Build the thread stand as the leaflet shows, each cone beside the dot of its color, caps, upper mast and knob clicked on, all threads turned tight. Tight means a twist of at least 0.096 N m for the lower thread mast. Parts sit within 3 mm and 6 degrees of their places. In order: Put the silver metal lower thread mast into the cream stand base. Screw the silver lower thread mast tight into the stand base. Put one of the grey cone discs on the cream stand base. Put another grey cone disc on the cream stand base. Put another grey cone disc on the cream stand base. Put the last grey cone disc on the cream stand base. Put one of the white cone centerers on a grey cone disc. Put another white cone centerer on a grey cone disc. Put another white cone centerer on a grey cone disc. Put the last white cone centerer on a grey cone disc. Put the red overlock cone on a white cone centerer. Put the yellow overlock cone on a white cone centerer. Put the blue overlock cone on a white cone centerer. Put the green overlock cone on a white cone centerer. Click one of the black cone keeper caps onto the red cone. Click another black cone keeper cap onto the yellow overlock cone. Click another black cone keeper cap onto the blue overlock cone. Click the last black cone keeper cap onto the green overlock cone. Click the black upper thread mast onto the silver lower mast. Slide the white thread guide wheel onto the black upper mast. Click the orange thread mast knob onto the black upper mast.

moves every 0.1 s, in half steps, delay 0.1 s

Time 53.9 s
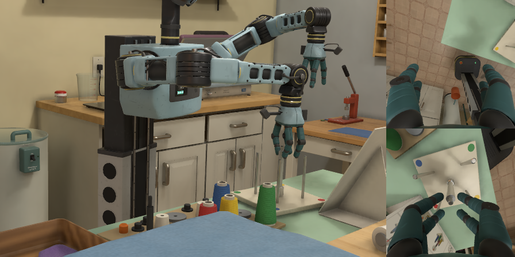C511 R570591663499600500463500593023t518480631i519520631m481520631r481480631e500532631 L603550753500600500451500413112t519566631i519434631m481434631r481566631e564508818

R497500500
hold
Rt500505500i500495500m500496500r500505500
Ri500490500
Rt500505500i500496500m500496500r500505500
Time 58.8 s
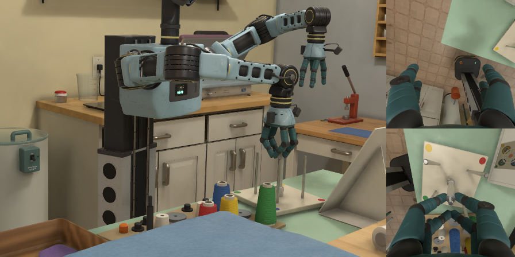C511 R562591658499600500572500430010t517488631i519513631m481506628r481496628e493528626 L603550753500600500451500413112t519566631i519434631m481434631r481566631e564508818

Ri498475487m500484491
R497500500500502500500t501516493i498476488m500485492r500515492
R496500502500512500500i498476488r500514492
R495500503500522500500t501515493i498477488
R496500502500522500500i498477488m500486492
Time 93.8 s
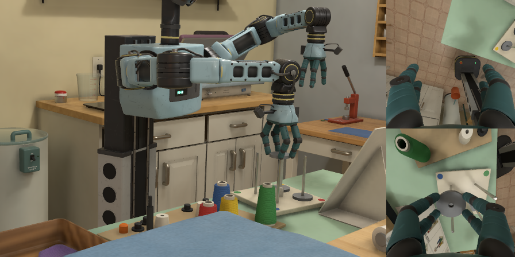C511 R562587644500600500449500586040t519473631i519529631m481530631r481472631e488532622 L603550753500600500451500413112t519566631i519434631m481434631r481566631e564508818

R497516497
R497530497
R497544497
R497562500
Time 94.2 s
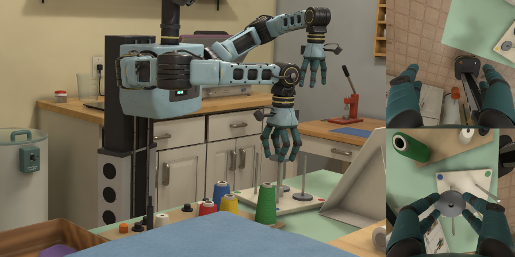C511 R562590644500600500449500586040t519473631i519529631m481530631r481472631e488532622 L603550753500600500451500413112t519566631i519434631m481434631r481566631e564508818

R497576500
R497586500
R497588500
R497580500e509530505
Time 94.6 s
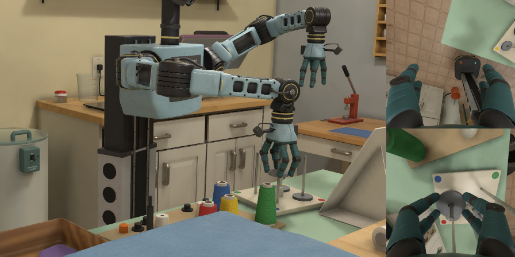C511 R562601644500600500449500586040t519473631i519529631m481530631r481472631e488537622 L603550753500600500451500413112t519566631i519434631m481434631r481566631e564508818

R497566500e509520505
R497542500e509512505
hold
hold
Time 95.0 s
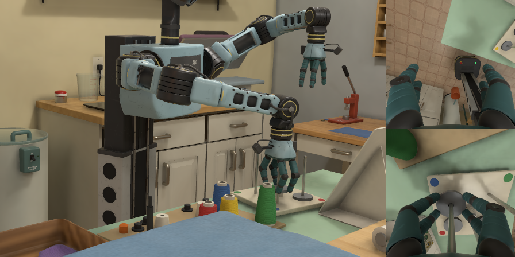C511 R562612644500600500449500586040t519473631i519529631m481530631r481472631e489541623 L603550753500600500451500413112t519566631i519434631m481434631r481566631e564509818

hold
hold
Rt500503500i499495499m499495499r499505499
Rt500501500i500498500m500498500r500502500
Rt500499500i500501500m500501500r500499500
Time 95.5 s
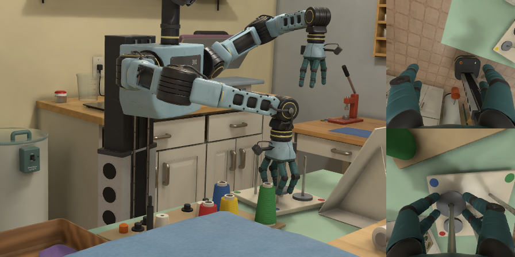C511 R562612644500600500449500586040t519473631i519529631m481531631r481472631e489541623 L603550753500600500451500413112t519566631i519434631m481434631r481566631e564508818

Rt500497500i500503500m500503500r500497500
Rt500495500i500505500m500505500r500495500
Rt500493500i500506500m500506500r500494500
Ri500503500m500502500
Rt500497500r500498500
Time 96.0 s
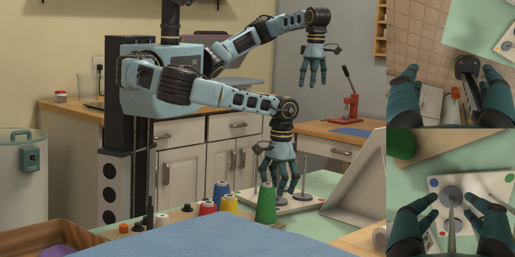C511 R562612644500600500449500586050t519468631i519534631m481535631r481467631e489541623 L603550753500600500451500413112t519566631i519434631m481434631r481566631e564508818

R497494500
R497472500
R497444500
R496408499
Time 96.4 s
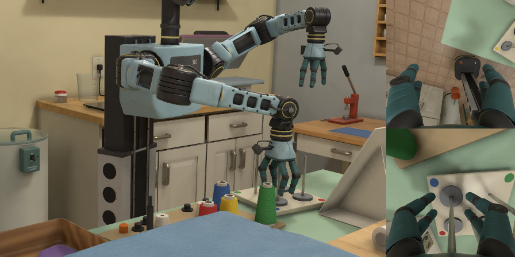C511 R562611644500600500449500586054t519465631i519535631m481536631r481465631e489541623 L603550753500600500451500413112t519566631i519434631m481434631r481566631e564508818

R491382495500508500500
R471374475500530500500
R446382452502560501500e444456476
R420414427502588501500e419464469
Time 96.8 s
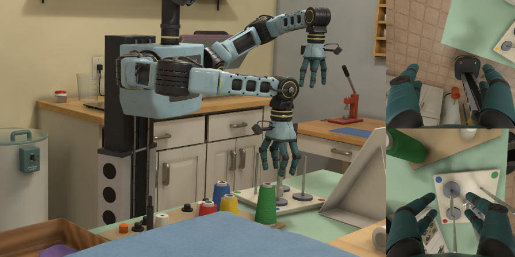C511 R561596643501600499453501588054t519465631i519535631m481536631r481465631e487535621 L603550753500600500451500413112t519566631i519434631m481434631r481566631e564508818

R402448412502608501500
R391480403502620501500
R388496400502624501500
R388504397502626501500
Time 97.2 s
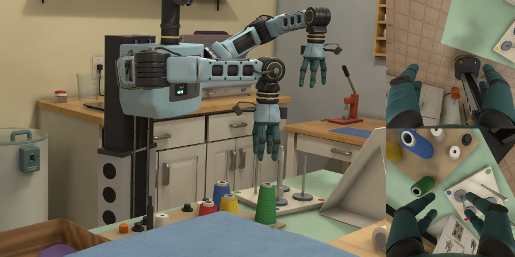C511 R548585631501600500502500600054t519465631i519535631m481535631r481465631e472531616 L603550753500600500451500413112t519566631i519434631m481434631r481566631e564508818

R388506397502628501500
R386508399500628503500
R385508398500628503500
R386512399499626502500
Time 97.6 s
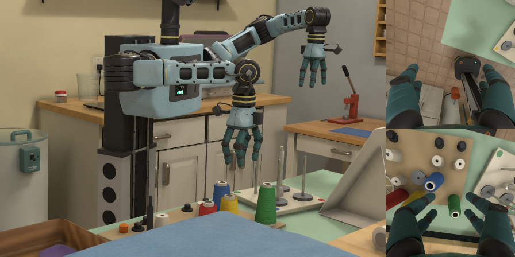C511 R531586615501600500564499577054t519465631i519535631m481535631r481465631e454534614 L603550753500600500451500413112t519566631i519434631m481434631r481566631e564508818

R391522403499622502500
R408554420499602502500
R432586440499576502500
R459610465500546500500
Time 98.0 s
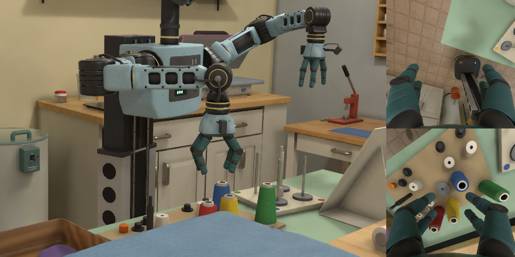C511 R515589599500600500598500522054t519465631i519535631m481535631r481465631e439537615 L602550753500600500451500413112t519566631i519434631m481434631r481566631e564508818

R477618483
R490610494
R494592500e514506496 Le500500500
R497562503e513502498
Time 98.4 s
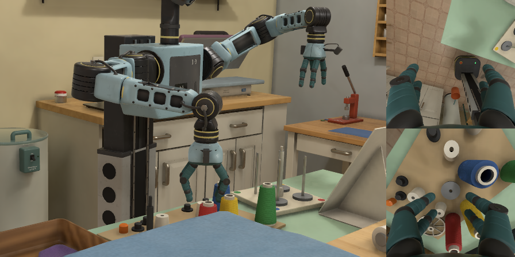C511 R510606595500600501600500502054t519465631i519535631m481535631r481465631e437540616 L603550753500600500451500413112t519566631i519434631m481434631r481566631e564508818

hold
hold
hold
hold
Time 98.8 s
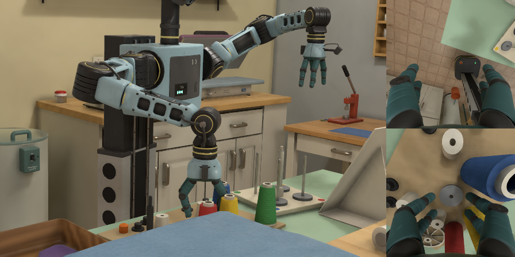C511 R509614595500600500600500502054t519465631i519535631m481535631r481465631e438540616 L603550753500600500451500413112t519566631i519434631m481434631r481566631e564508818

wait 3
R500498503
hold
hold
R500516503
R500534503
R500548503
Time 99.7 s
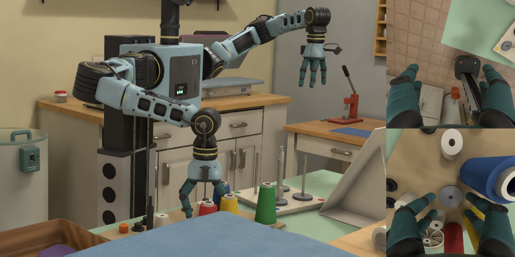C511 R510615595500600500600500502054t519465631i519535631m481535631r481465631e438540616 L602550753500600500451500413112t519566631i519434631m481434631r481566631e564508818

R500552503499500502500
R499538502
hold
hold
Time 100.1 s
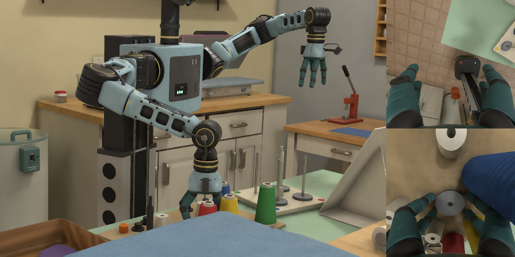C511 R510623595500600500600500502054t519465631i519535631m481535631r481465631e440542615 L603550753500600500451500413112t519566631i519434631m481434631r481566631e564508818

hold
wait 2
Rt500505500i500495500m500495500r500505500
hold
R499502502t500505500m500495500
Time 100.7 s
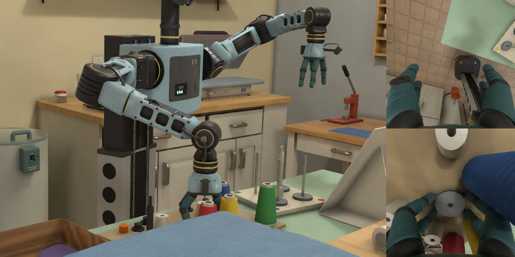C511 R510623595500600500600500502053t519466631i519535631m481535631r481465631e440542615 L603550753500600500451500413112t519566631i519434631m481434631r481566631e564508818

R499504502t500505500i500495500m500495500r500505500
Rt500505500i500495500m500495500r500506500
Rt500506500i500495500m500495500
Rt500503500i500495500m500499500r500506500
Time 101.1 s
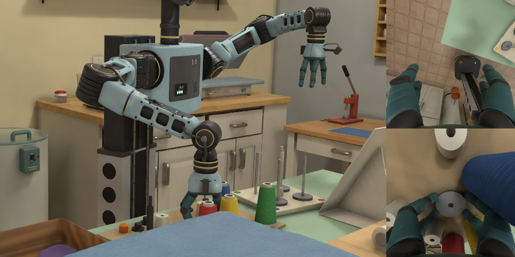C511 R510623595500600500600500502046t519471631i519533631m481530631r481470632e441542615 L602550753500600500451500413112t519566631i519434631m481434631r481566631e564508818

R497504500t500500499i500495500r500501500
Ri500495499r500500499
hold
Ri500495499
R496502502i500495500
Rt500503500m500495499r500505499
R497504500t500504500i500494499m500492499r500508499
Rr500507499
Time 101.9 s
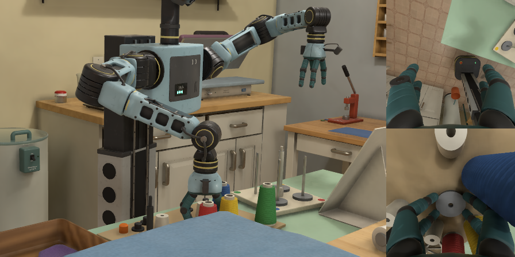C511 R510623595500600500600500502042t519471631i519529631m481530631r481471631e440542615 L603550753500600500451500413112t519566631i519434631m481434631r481566631e564508818

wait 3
R497498500500500500500
R496492502
R496470502
R499440502
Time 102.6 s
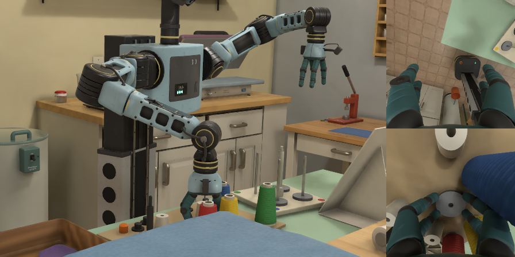C511 R510623595500600500600500502041t519472631i519529631m481529631r481471631e440542615 L603550753500600500451500413112t519566631i519434631m481434631r481566631e564508818

R499404502
R500376503
R507362516500496500500
R517360535502492501500
